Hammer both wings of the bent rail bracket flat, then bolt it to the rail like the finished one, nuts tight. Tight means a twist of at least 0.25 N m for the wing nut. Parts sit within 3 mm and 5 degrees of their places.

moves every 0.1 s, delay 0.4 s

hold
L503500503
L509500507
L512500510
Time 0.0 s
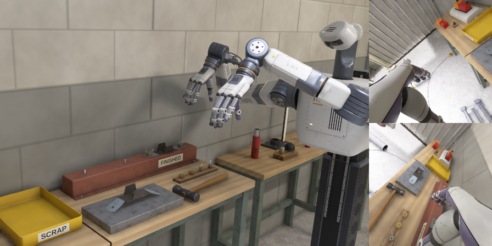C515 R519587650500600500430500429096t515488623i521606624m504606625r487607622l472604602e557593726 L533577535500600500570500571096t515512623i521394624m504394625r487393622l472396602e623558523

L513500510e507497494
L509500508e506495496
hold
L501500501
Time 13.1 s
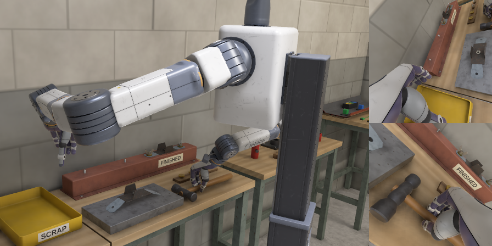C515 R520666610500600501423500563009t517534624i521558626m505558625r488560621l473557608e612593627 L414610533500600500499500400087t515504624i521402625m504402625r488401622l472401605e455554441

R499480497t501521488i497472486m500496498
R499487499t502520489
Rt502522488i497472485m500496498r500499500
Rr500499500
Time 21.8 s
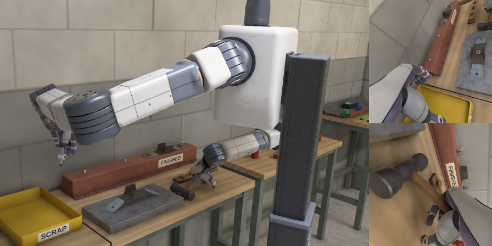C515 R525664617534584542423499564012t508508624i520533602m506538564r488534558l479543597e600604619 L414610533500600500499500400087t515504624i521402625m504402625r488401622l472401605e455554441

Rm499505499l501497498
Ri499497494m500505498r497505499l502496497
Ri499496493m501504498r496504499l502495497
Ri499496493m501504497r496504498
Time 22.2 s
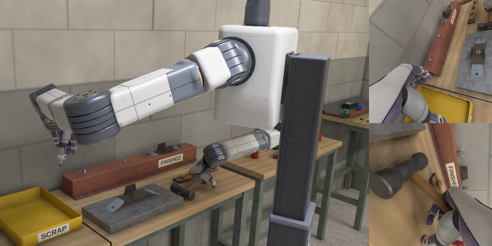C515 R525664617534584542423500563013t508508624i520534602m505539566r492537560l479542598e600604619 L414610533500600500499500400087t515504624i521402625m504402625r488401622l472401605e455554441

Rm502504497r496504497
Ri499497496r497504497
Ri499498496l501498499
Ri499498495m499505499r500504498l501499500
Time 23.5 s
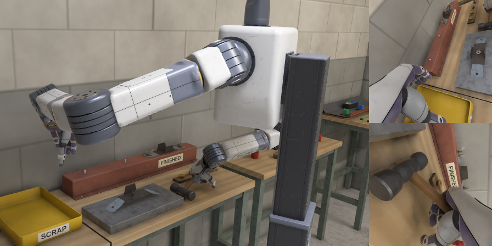C515 R525664617535584542423500564013t508508624i518532592m504540565r492537561l478544598e600604619 L414610533500600500499500400087t515504624i521402625m504402625r488401622l472401605e455554441

R496474499487507502500i498499496m502504497r496502494l503494497
R495468499484508502500i498499495r497503496l502498499
R495466497482508502500m499505500r500505500l500503501
R494464494481509503500i498498495m497506501r502507503l497508503e500499503
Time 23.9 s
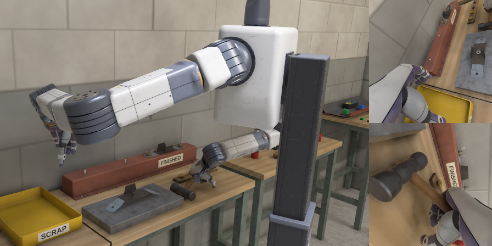C515 R525664617535584541423501564012t508508624i518532590m506539565r490537559l479540597e600604619 L414610533500600500499500400087t515504624i521402625m504402625r488401622l472401605e455554441

R493467492481509503500i498498495m496507502r503507503e497501500
R491472490482509503500m497507502r503507503l498508502e495504495
R490477487482509503500m497507501r502507502l497504502e493507490
R488479485482509503500m499505499r502506500l499499500e491509487
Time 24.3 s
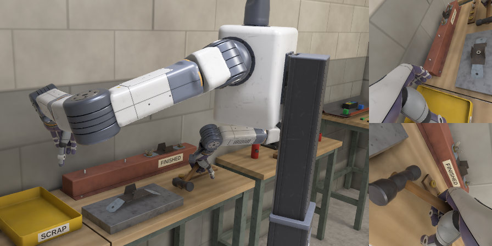C515 R523653616537591520430513570012t508508624i517533588m508538564r488535556l481538596e601604619 L414610533500600500499500400087t515504624i521402625m504402625r488401622l472401605e455554441

R487481482481509503500m500504497r500504497l502493499e489510484
R487484480481509503500e489510481
R487486478482509503500e488511479
R487487479482509503500t494501499m502502495r498501497l502496497
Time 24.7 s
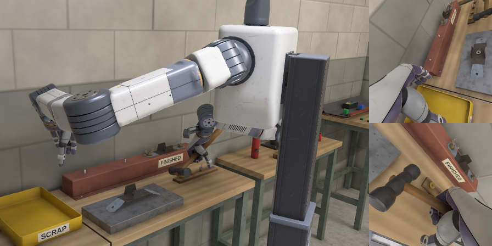C515 R520643611535594492439529574014t508508624i517535587m504539568r491538562l477548599e598605618 L414610533500600500499500400087t515504624i521402625m504402625r488401622l472401605e455554441

R487487478482509503500m503502494r496502495l503495495
R486487478482509503500m503502493r496502494l503494494e489507479
R487487478482508504500r496503495l503495495e491504490
R487487478482509504500m500504497r497504498l501498498e494501502
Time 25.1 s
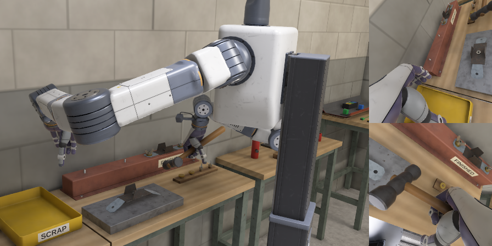C515 R514636602528589464447546571014t508508624i517535587m504539567r492537561l478543599e592609610 L414610533500600500499500400087t515504624i521402625m504402625r488401622l472401605e455554441

R487488478482509503500i498498496m499505500r499505500l500502503e497499508
R487488478482509503500e498498509
R488488478482509503500e500498509
R488488477482509503500e502498509
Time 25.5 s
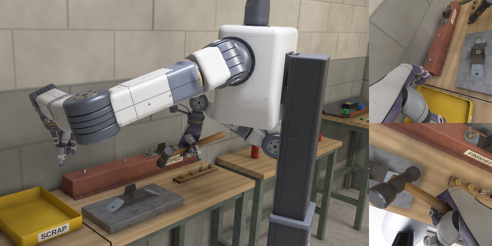C515 R508631591518576437454563563011t502509623i517534586m507537563r488535557l480537593e586613603 L414611533500600500499500400087t515504624i521402625m504402625r488401622l472401605e455554441

R488489477483509503500e503499501
R488489477483509504500e504501488
R488489476483509504500e505502484
R488489476483509503500t495501499m498504500r503503500l500502500e505500490
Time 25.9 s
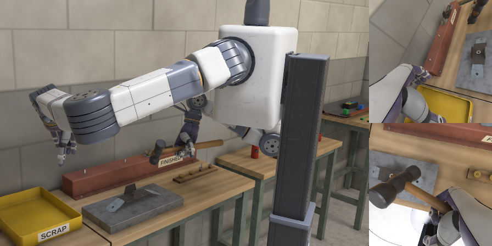C515 R502627582509560421459575553012t502509623i517535587m506538564r488536559l479540597e585612606 L414610533500600500499500400087t515504624i521402625m504402625r488401622l472401605e455554441

R488489476483509503500m498505500r503505500l499503501e506499495
R488489476483509503500m497506500r503506500l499503501e507499495
R489490477484508504500m498506500r502506500e507499493
R490491480486507503500l500499500e507499496
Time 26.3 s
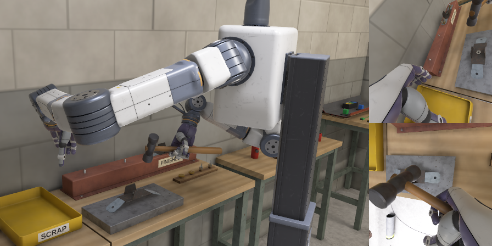C515 R496622572496539408462585537012t502509623i517535587m506538564r488536559l479540597e586613603 L414610533500600500499500400087t515504624i521402625m504402625r488401622l472401605e455554441

R493493486490505503500m500505500r499504498l502496498e505499500
R497496493496503502500e503499501
R500498499t496501499m502502497r497501498
Rm502503496r496502497l503497499
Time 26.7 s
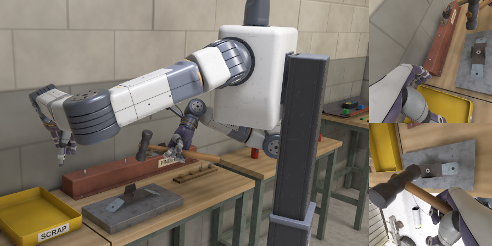C515 R490617562482512402463591518012t497510622i517536587m504539566r492537560l478544599e588613600 L414610533500600500499500400087t515504624i521402625m504402625r488401622l472401605e455554441

Rm502503496r496503497
R501499500502500502500m501504497r496504498
Rm500505499r498505499
Ri502497491m498506501r500505500l501500499
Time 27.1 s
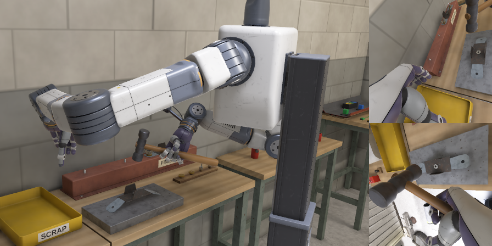C515 R488615559478505402463592513012t496511622i517536587m505538565r491536560l478542597e589612601 L414610533500600500499500400087t515504624i521402625m504402625r488401622l472401605e455554441

Ri502496490m497507502r502506501l500501499
Rm497507503r503507502l500502498
R500498500502500501500m498507502l500502499
Rr502506501
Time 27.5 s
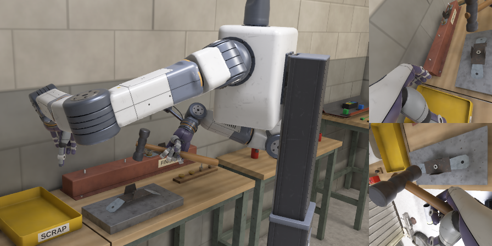C515 R488615559478505403463592513010t493511621i517535586m507538563r488535558l479540598e589612601 L414610533500600500499500400087t515504624i521402625m504402625r488401622l472401605e455554441

Rm501505499r501505498l501500501
Rm502504497r500503496l502497501
hold
hold
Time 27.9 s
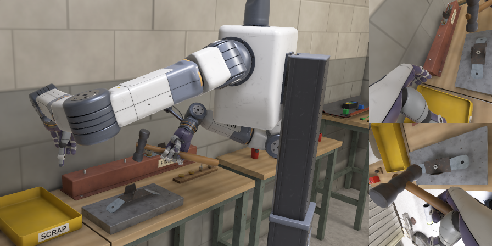C515 R488615559478506403463592514011t493511621i520536582m504539567r491537561l478542596e589612601 L414610533500600500499500400087t515504624i521402625m504402625r488401622l472401605e455554441

hold
R500499501500504503500
R499500502499509504500e517495497
R499500503499514505500e524493498
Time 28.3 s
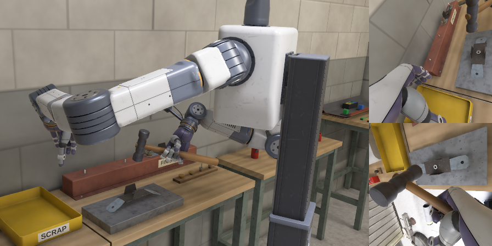C515 R488615559478506403463592514011t493511621i520536582m506539565r492536560l478542598e589612601 L414610533500600500499500400087t515504624i521402625m504402625r488401622l472401605e455554441

R499499503498515506500
R499499504498516506500
R499499503498515505500e522491485
R499499502499510503500
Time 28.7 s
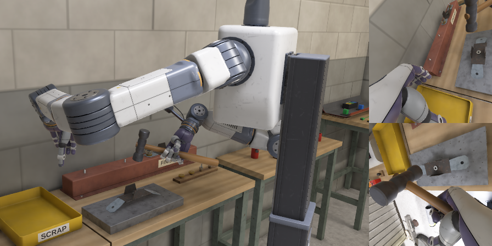C515 R487616560473504404462591515011t493511621i520536582m506539565r492536559l478541598e592612599 L413611533500600500499500400087t515504624i521402625m504402625r488401622l472401605e455554441

R502508500500504499500e506496504
R510557499498501482500e499499507
R519610497495500465500
R514570498498500478500
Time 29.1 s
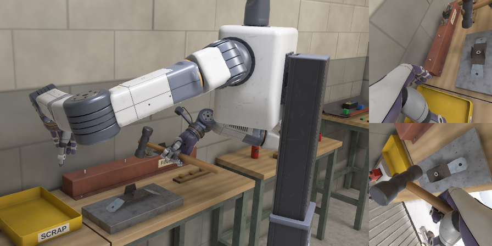C515 R486616561453498412460590519011t493511621i520536582m506539565r492536559l478541598e601609594 L414610533500600500499500400087t515504624i521402625m504402625r488401622l472401605e455554441

R494462501504500512500
R484398503508500531500t497501499i500498496m499504500r497503500l502499498
R486416502506500526500m498505499r495504500l501500498
R497468500l501500498
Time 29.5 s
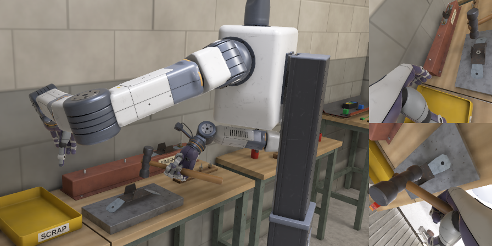C515 R489638561450504413482597515011t493511621i520536582m506539565r492536559l478541598e602608596 L414610533500600500499500400087t515504624i521402625m504402625r488401622l472401605e455554441

Ri500497495m499506500r496505500l501500498
R499498501501500502500r499505499l502499499
Rm500506501r501505499l502499500
hold
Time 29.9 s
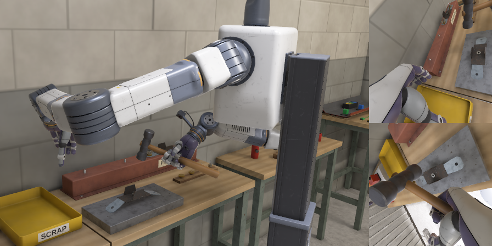C515 R486616561450498414461590521009t491512620i520535580m505538564r489536560l478542597e603608596 L414610533500600500499500400087t515504624i521402625m504402625r488401622l472401605e455554441

R501498499
hold
hold
R501498500502500500500
